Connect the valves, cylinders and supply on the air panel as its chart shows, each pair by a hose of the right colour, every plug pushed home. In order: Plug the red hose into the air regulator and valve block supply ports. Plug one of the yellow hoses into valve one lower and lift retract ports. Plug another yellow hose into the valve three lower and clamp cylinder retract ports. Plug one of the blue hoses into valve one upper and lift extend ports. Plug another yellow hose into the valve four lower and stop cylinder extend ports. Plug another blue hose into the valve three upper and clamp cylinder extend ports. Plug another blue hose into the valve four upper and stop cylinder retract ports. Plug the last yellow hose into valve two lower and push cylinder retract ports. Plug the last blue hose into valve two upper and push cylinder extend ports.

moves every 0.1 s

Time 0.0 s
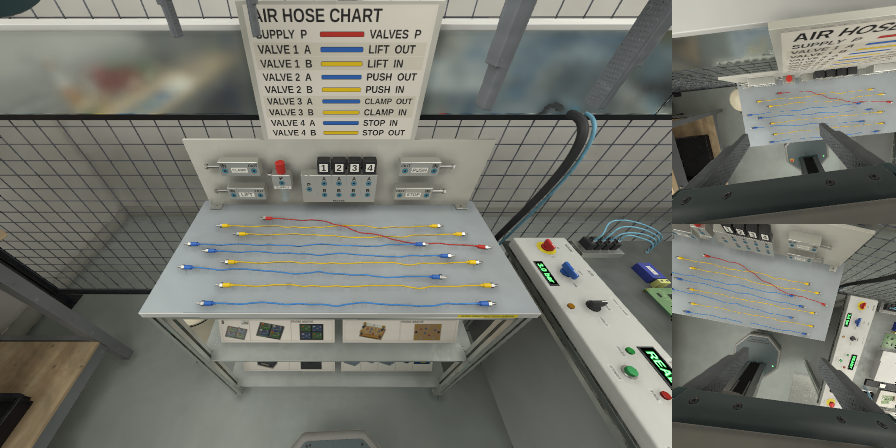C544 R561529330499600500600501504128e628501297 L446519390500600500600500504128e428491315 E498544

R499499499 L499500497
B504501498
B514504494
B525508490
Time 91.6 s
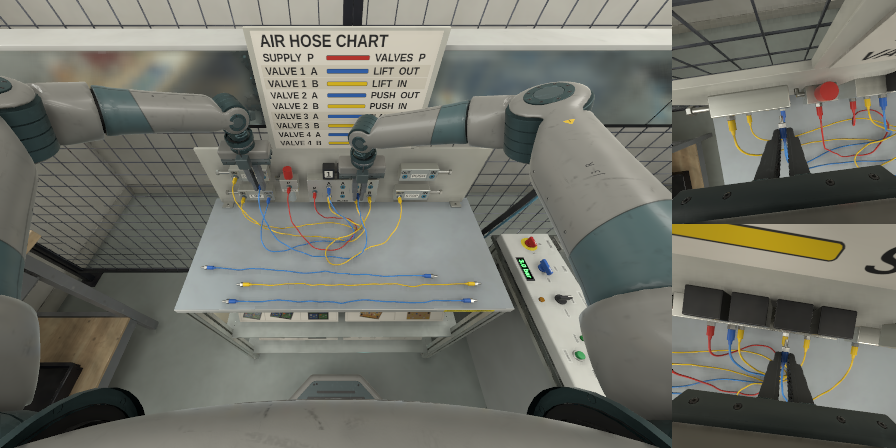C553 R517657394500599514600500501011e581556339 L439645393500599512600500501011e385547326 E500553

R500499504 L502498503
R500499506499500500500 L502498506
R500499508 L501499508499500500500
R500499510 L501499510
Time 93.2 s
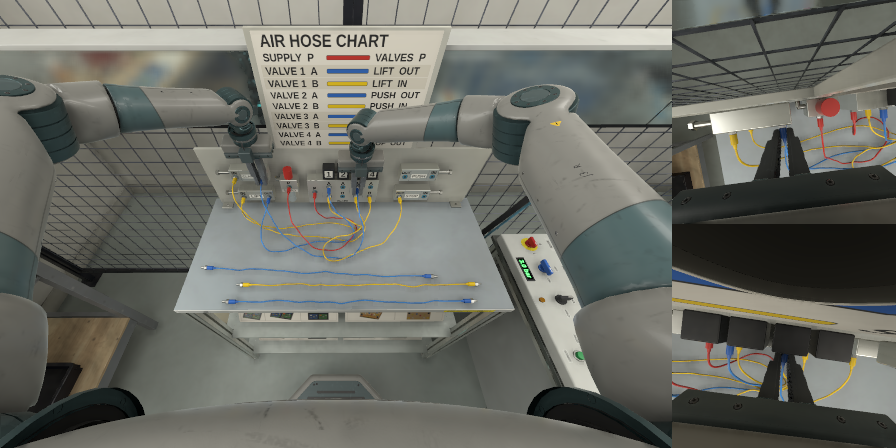C553 R517657400500599513600500501011e577557339 L439645399500599511600500501011e389549328 E500553

hold
R501499497500500500514 L501498496500500500515
R501499497500500500510 L501498496500500500510
hold
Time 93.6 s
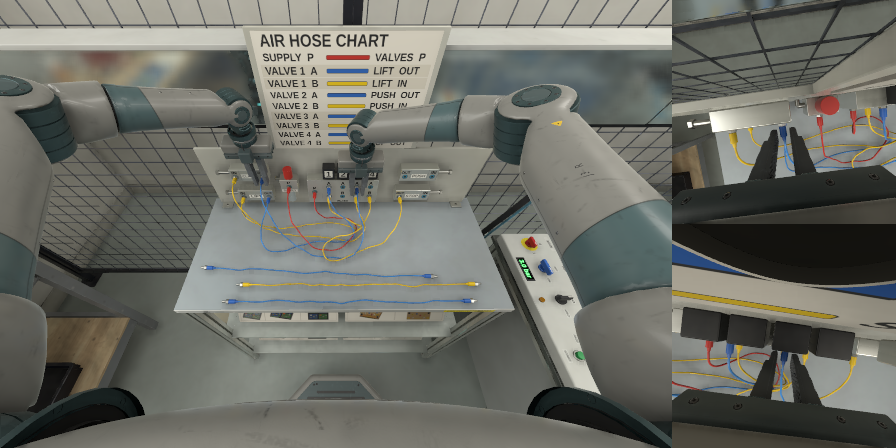C553 R517657400500599513600500501021e578557339 L439645399500599511600500501021e389549328 E500553

hold
R501498498 L501499498
R500492495 L501493495
R501485489500502500500 L500485490500498500500e497490498
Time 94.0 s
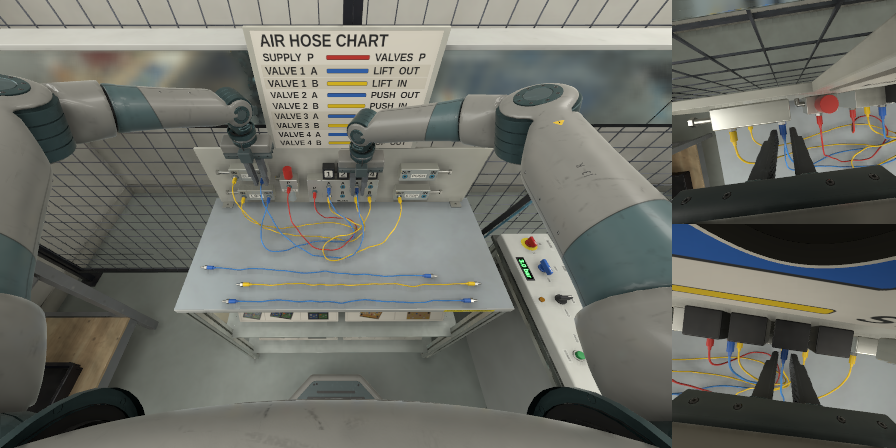C553 R517656399500599513600500501021e578557339 L439644398500599511600500501021e388549327 E500553

R504479478500507500500 L499479481500494500500e491484494
R507478468500513500500 L497478471500489500500
R511482461500518500500 L495481464500484500500
R513486459500521500500e517483496 L493486461500480500500
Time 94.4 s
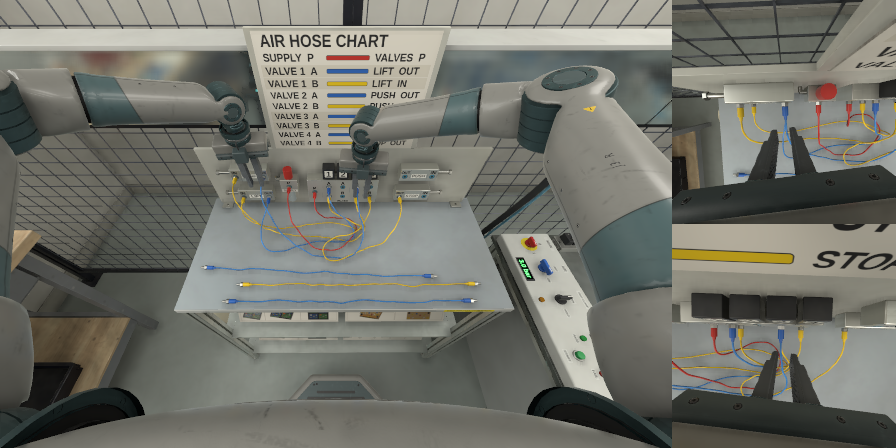C553 R519649389502599514599500485021e584551338 L438637389499599511599500515021e383542324 E500553

R516492459500522500500 L491493462500479500500
R518496461500523500503 L489498463500478500503
R523502463499523500500 L486504465500478500500e484497488
R526505465499524500503 L483509467499478500500
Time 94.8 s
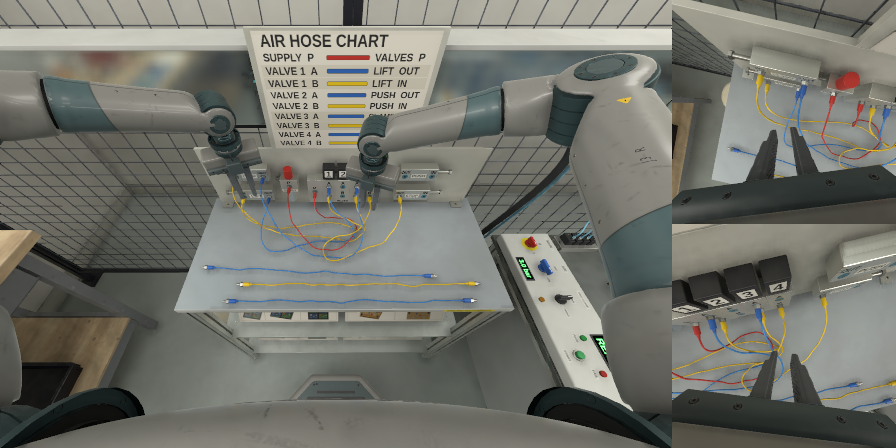C553 R525648376506599513591500460025e592546336 L434637377496599511592499540024e376540319 E500553

R530508467499523500500 L481514469500478501500
R531510467500523500500e522503492 L479517470500478501504
R532511468500523500500 L478520471500478501500
R532512468500523499505 L477521472500478500500
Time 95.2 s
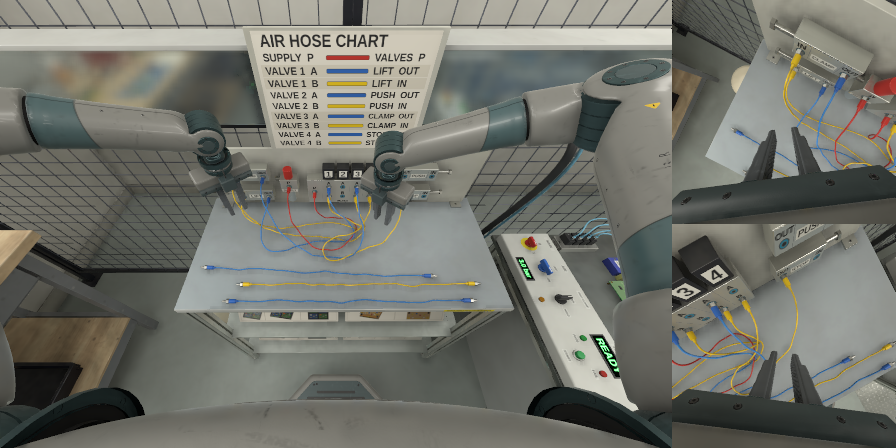C553 R534652367508599511579500439025e600546333 L427642369493599510580500559028e370541314 E500553

R532512468500523500500 L477521472500478500500
R531512468499523500500 L478521472500478500504
R532512469500524500500 L478521473500478500500
R532512469500524500504e524509487 L478521473500478501500
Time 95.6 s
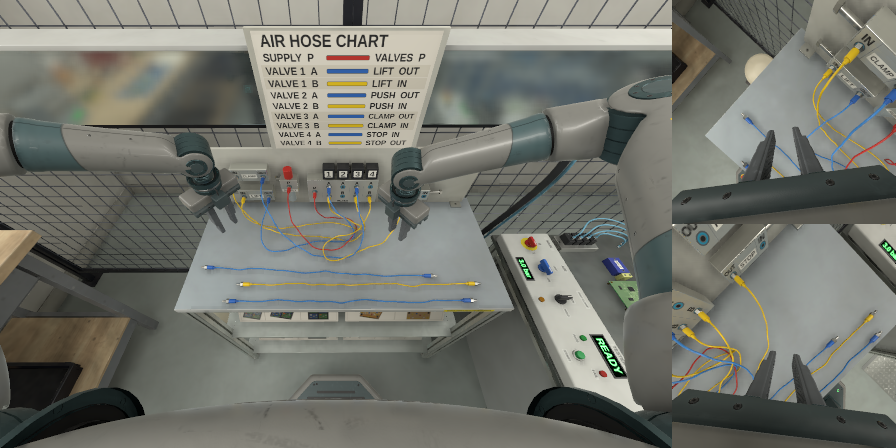C553 R546656356511599508557500418035e609549329 L418651359490599508560500580032e363546309 E500553

R532512468500523500500e524508486 L477521472500478501500e487512487
R531511468500523500500 L477521472500478501504e486510486
R532511468500523499500 L477520472500478500500e488511486
R532512469499523499504e529518480 L478521472500478500500e486512487
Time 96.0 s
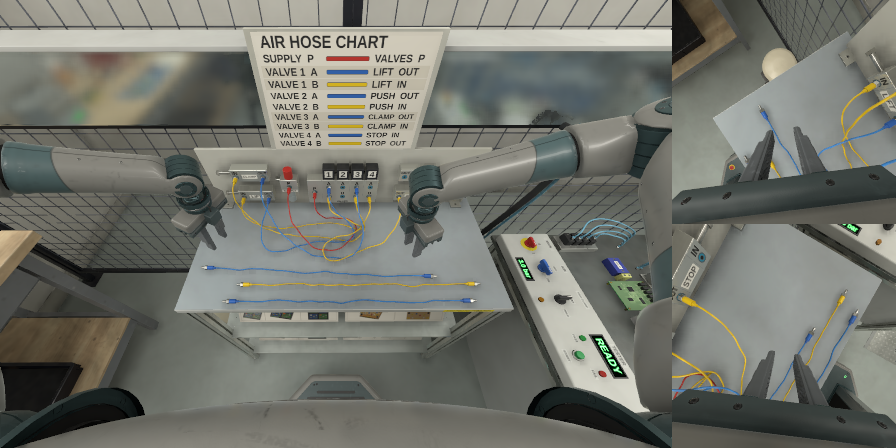C553 R557661345513599505532500405039e618552324 L410658350488599505537500593036e358550304 E500553

R531515471500523500500e530526477 L478524475500478501500
R529518473500523500500e530532474 L480526478500479501503e489520488
R525523479500521500500e522531479 L483528484500481501500
R520525486500518500500 L486527489500484500500
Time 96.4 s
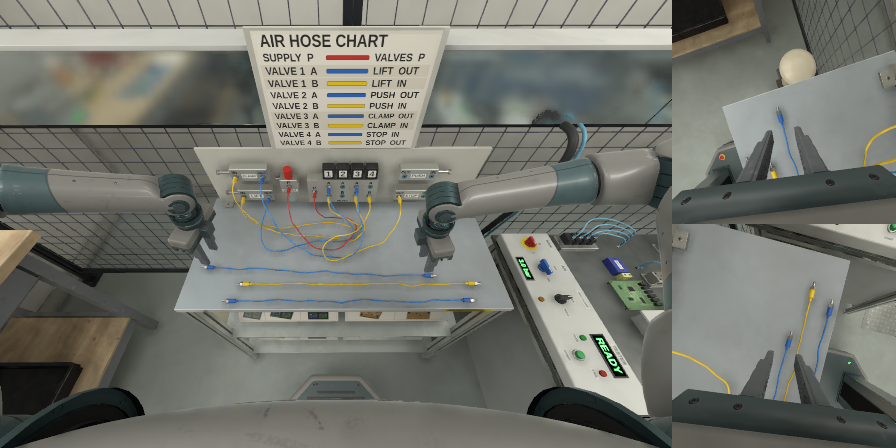C553 R566667338514599501507500400038e628561316 L404667343486599501514500599039e354555299 E500553

R513523493500513500500 L490523494500488500500
R508518496500509500500 L494517497500492500500
R504510498 L497509498
hold
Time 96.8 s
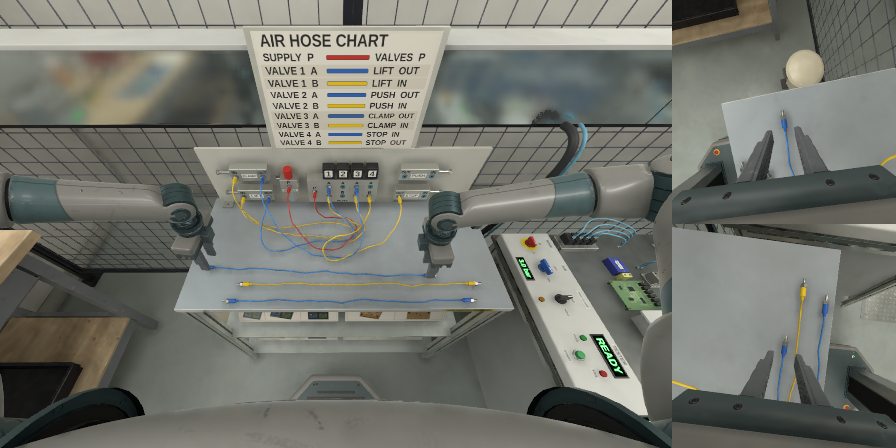C553 R569673336514599499497500400038e631566313 L402673342486599500505501600039e354559298 E500553

hold
hold
hold
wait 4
R500500500
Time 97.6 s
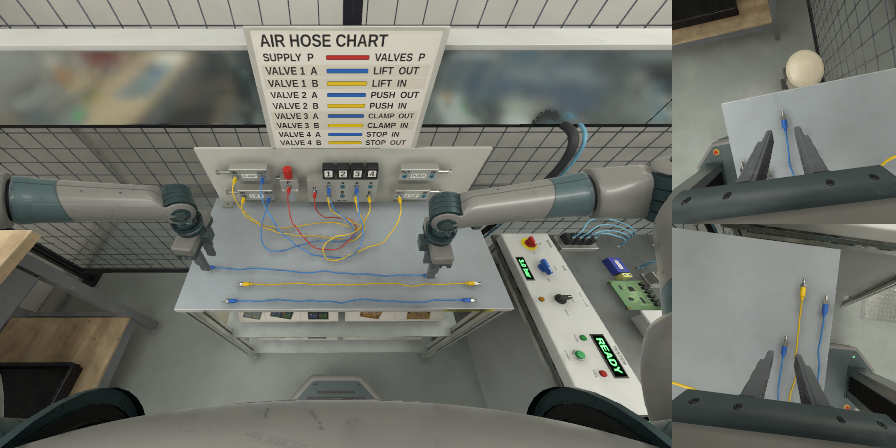C553 R569673336514599499497500400038e631566313 L402673342486599500505501600039e354560299 E500553

hold
hold
hold
R500507498500500500490 L498507500501499500490
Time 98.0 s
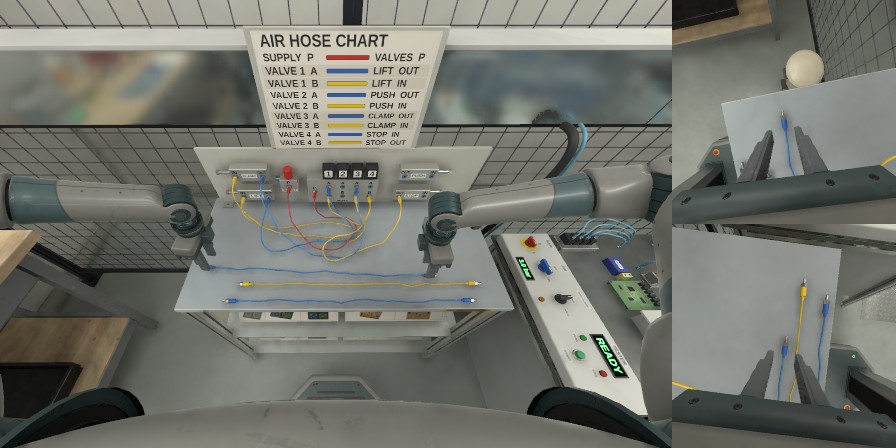C553 R568673337514599499497500400038e630566313 L402673342486599500505501600039e354560298 E500553

R501515498500500500484e497515499 L496515500501499500483
R502523498 L495524500
R503526499 L495526501e505518503
R503523499 L496524500e504520501
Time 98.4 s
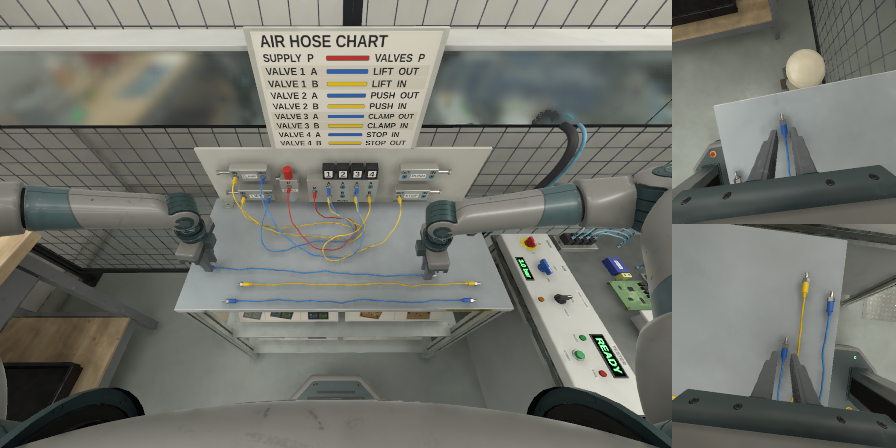C553 R569681336514599499496499400022e630572313 L400681343486599500504500600022e355564299 E500553

R502517499e499517497 L497517500e503517499
R501510499501500500500 L498509499e501511499
Le501506500
L500500499
